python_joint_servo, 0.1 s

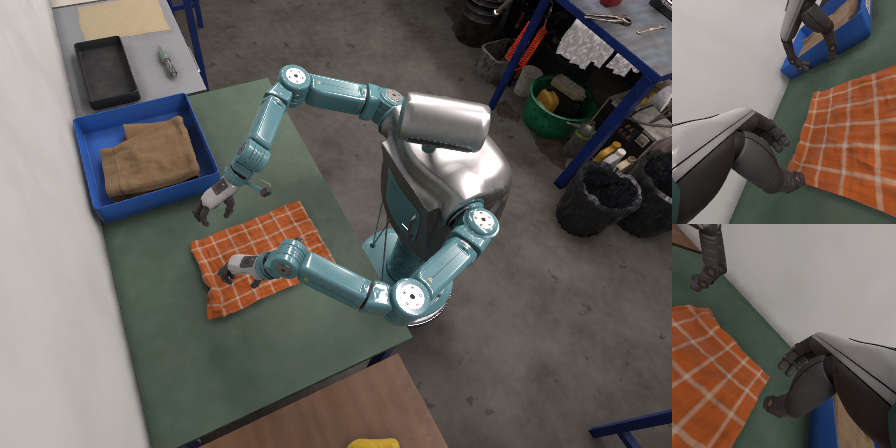R joints 123 27 -103 81 67 -58 58, 716 -122 938, 16 0 -99, 98 11 16, 44, tips 15 17 124, 21 77 125, 4 76 125. L joints 110 26 -81 72 78 -58 7, 712 90 937, 16 1 -99, -76 64 -11, 44, tips 15 -17 125, 21 -76 125, 4 -76 125. Torso joints 152. Base. Camera 774 582 1977, -29 -45 -84, -90 43 8
right.servo_j([2.143, 0.470, -1.797, 1.417, 1.172, -1.017, 1.010])
right.gripper.move(0.044)
right.move_thumb(0.015, 0.017, 0.124)
right.move_index(0.021, 0.077, 0.125)
right.move_middle(0.004, 0.076, 0.125)
left.servo_j([1.915, 0.449, -1.417, 1.263, 1.368, -1.018, 0.127])
left.gripper.move(0.044)
left.move_thumb(0.015, -0.017, 0.125)
left.move_index(0.021, -0.076, 0.125)
left.move_middle(0.004, -0.076, 0.125)
torso.move(0.152)
base.move(0.000, 0.000, 0.000)

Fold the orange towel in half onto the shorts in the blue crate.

right.servo_j([2.154, 0.494, -1.783, 1.461, 1.225, -1.054, 0.982])
right.move_index(0.020, 0.077, 0.125)
left.servo_j([1.946, 0.458, -1.453, 1.352, 1.296, -1.075, 0.371])
torso.move(0.151)
